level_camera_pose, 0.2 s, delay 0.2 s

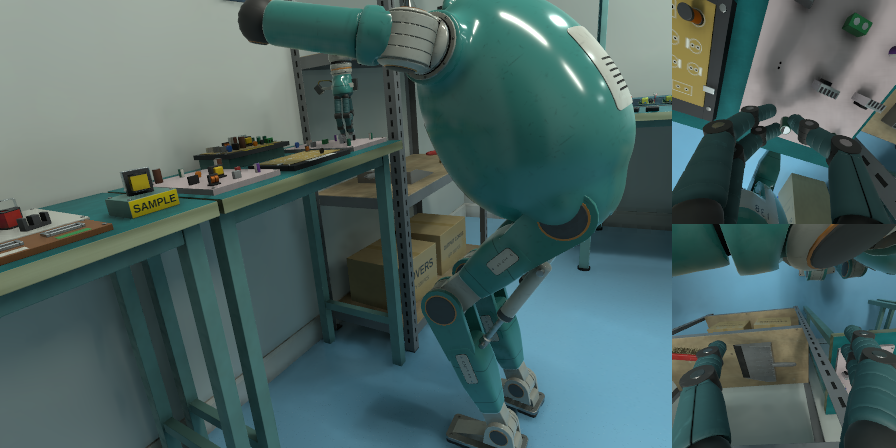R 370 -86 1343, 0 100 1, -62 1 -79, 126, tips 0 -75 146, 12 74 147, -12 74 147. L 24 90 1225, 0 100 1, 28 -1 96, 8, tips 0 13 145, 12 -16 147, -12 -8 146. Base. Camera 949, -4 29 96, 99 12 0
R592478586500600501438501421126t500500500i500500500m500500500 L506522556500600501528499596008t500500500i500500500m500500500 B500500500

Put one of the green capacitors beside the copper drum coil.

L485523540500600501535499593000t500493498i500499500m500510495
